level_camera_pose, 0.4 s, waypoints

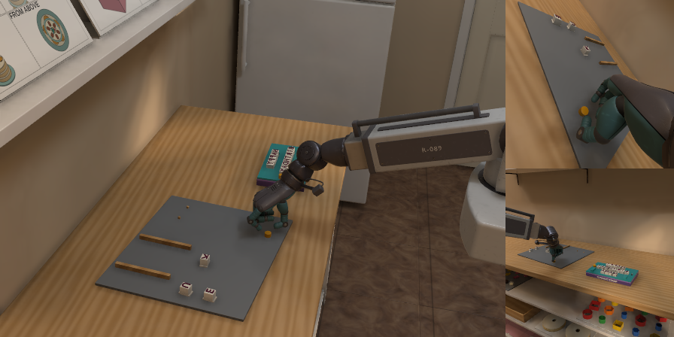R 86 930 1458, -2 100 0, -95 -2 -31, 15, tips 17 24 104, 17 72 105, 7 36 87, -8 31 78, -18 32 70. Base. Camera 1753, 2 46 89, 100 -5 0
R522732615498600500405498469015t500500500i500500500m500500500r500500500l500500500 B500500500

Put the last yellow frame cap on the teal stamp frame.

R522737614498600500405498469006t501505500i501490500m500500499r500500499l500500501
